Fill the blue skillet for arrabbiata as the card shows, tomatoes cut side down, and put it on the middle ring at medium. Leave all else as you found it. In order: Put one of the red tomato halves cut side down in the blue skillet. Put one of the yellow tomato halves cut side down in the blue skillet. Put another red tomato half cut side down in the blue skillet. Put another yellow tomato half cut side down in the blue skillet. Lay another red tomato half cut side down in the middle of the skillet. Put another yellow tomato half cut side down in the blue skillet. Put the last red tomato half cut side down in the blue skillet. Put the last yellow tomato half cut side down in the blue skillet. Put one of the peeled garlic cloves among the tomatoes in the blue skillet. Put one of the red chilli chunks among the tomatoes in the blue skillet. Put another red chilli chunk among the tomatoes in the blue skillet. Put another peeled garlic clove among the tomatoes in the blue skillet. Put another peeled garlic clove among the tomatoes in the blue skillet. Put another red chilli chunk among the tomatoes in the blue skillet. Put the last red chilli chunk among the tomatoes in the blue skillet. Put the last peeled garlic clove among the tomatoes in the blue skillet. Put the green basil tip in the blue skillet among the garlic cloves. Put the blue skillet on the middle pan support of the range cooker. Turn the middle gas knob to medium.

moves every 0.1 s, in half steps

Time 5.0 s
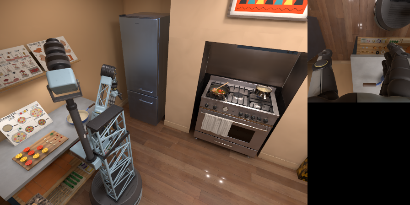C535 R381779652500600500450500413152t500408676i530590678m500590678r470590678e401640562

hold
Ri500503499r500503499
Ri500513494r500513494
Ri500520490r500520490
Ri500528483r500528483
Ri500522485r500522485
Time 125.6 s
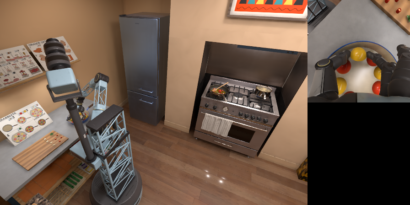C535 R273813603490583446402483491044t500464676i530611667m500532678r470611668e366683610

R500526502
R500512504t500503499i500499501m500496499r500505496
R500504502t500501500i500499500m500499500r500502499
Rt500499500i500500499m500501500r500501500
Ri500501499
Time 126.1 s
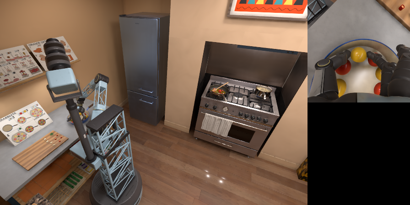C535 R272816604490583446402483491045t500464676i530610667m500533678r470611668e365685612

Rt500498500m500501500
Rt500497500i500501500
Rt500495500m500503500
hold
Rt500495501m500502500
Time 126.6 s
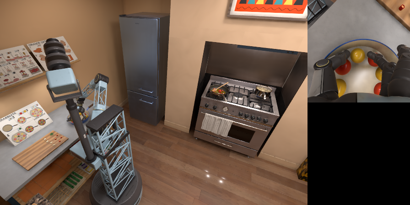C535 R272816603490583446402483491050t500462675i530612667m500535678r470610669e365685612

Rt500495501
hold
Rt500495501
Rt500494501
hold
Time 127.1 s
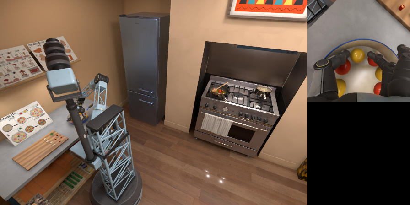C535 R272816604490583446402483491051t500462676i530612667m500536678r470610669e365685612

hold
R502492498t500494501
R502478498
R500458498504500500500t500494501
R500442498512502497500t500495500e508444465
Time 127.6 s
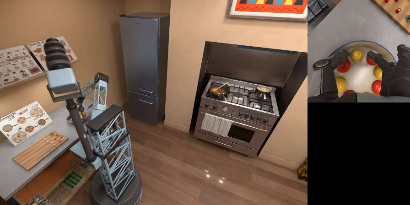C535 R273811604490584447402483491055t500458676i530612667m500536678r470610669e365682610

R498430496525504493500t500499500i500501499r500503498e508422449
R499428492535504490500t500504500i500507495m500501500r500508494e504412436
R497440494535504490500i500509493r500507495e494420435
R498460496527502493500i500509494r500506495e485438444
R498480500i500507495r500506495
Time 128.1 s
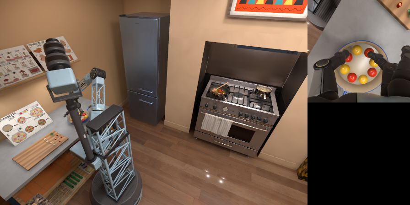C535 R272796603495596471401492491054t500459677i530622659m500537678r470617663e365662595

R500492500504500498500i500504497r500507493
Rt500501499r500506495
Ri500501499
Rr500502498
Rt500493503m500508502
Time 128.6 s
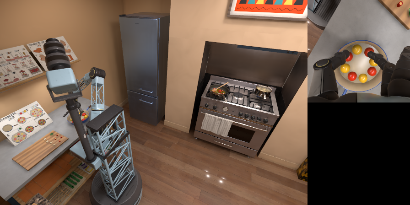C535 R272795603495596472401492491053t500461676i530624658m500537678r470625657e365660593

Rt500475505m500525504
Rt500458503m500542502
Rt500455498i500502498m500542498r500503497
Rt500470496m500530495r500503497
Rt500484496m500515496r500503497
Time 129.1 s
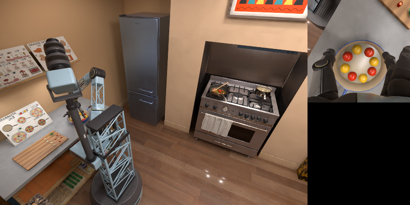C535 R272795603495596472401492491146t500415679i530623659m500584680r470619662e365660593

Rt500491496r500503497
Rt500494498r500503497
R498500498500502500500t500498499i500502498m500498500r500507494
R490494487500514500500t500504500m500494500
R479490473502530500500t500509500m500491500
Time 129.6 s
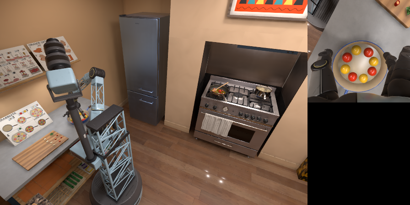C535 R271794601493596472400492498151t500411677i530622659m500585678r470623659e364660593

R463492453506552501500t500510500m500490500
R449496437508570501500t500510499m500490500
R447500435508574501500t500509500m500490500
R454502444506564499500t500507500m500490500
R461504453506554499500t500506500m500489500
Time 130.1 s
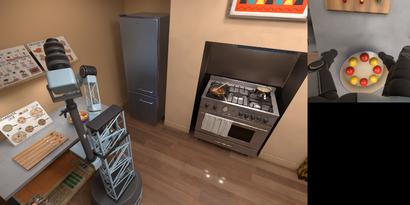C535 R259794587482597486415492552122t500424677i530622659m500569678r470625657e352647576

R463504457506550499500t500506499m500489500e449472439
R465504457506546501500t500507499m500489500e454478446
R470504462504540498500t500508500m500489500e454482448
R474504467502536498500t500509500m500488500
R474504469504534498500t500509500m500488499
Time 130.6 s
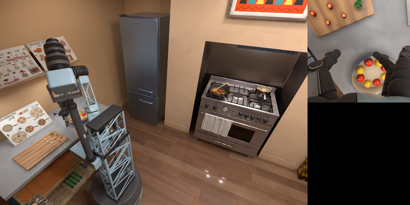C535 R250796578480598497441491580094t500435676i530622659m500552678r470625657e339641561

R475506471504534498500t500509500m500488494
R474504469504534497500t500509500m500489489
R474504469502534496500t500509500m500489485
R474504469502534498500t500510500m500490488
R473506471502536498500t500509498m500490493
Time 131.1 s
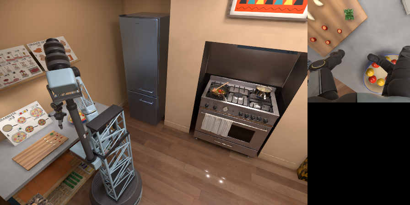C535 R244797570482598505469490595063t500447676i530622659m500533662r470625657e327639548

R473506471502536496500t500510493m500490497
R474506469502534496500t500511488m500494499
R474506469502534496500t500511484m500494499
R472506468502536496500t500510488m500497500
R468508464503542494500t500509493
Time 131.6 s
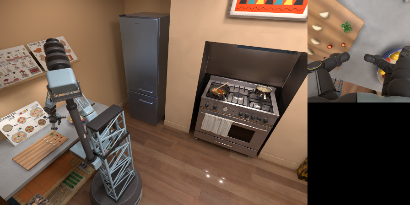C535 R236799562488599511502489599036t500464659i530622659m500524660r470625657e315640535

R467510460503546494500t500508497m500499500
R463508457503548494500t500507500e451518454
R463508457501548494500t500506501
R454514450501560494500t500503500i500502498m500498499r500499500
R441516436499574494500t500503500i500499500m500497499r500497503
